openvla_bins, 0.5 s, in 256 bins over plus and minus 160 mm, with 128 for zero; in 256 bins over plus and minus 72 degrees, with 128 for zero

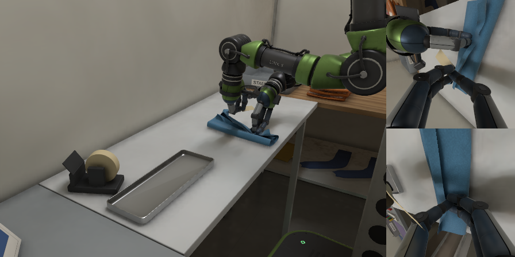R 213 2 1119, -35 93 -3, 55 24 80, 0, tips 0 -3 145, 12 2 145, -12 1 146. L 156 -73 1094, 30 42 86, -46 85 -25, 0, tips 0 5 146, 12 -2 146, -12 -2 147. Base. Camera 470, 1 -92 -39

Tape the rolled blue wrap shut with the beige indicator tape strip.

128 128 128 128 128 128 0 128 128 128 128 128 128 128 128 128 128 138 133 102 96 141 0 128 128 128 128 128 128 128 128 128 128 128 128
